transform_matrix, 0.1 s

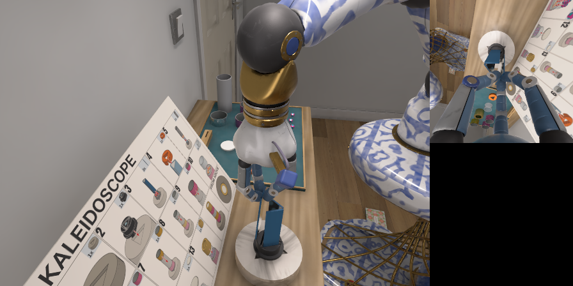R 293 513 1014, -1 0 -100, 97 24 -1, 0, tips 0 -10 147, 6 4 145, -6 3 146. Base. Camera 158 806 1364, 49 -63 -61, -81 -58 -5
matrix: -0.243 0.970 -0.015 0.293 0.970 0.243 0.002 0.513 0.005 -0.014 -1.000 1.014; gripper: 0.000; thumb: 0.000 -0.010 0.147; index: 0.006 0.004 0.145; middle: -0.006 0.003 0.146
base: 0.000 0.000 0.000

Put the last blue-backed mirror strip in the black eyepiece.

matrix: -0.242 0.969 -0.053 0.288 0.970 0.243 0.007 0.509 0.019 -0.050 -0.999 1.008; thumb: -0.001 0.005 0.140; index: -0.005 -0.007 0.137; middle: 0.005 -0.008 0.137
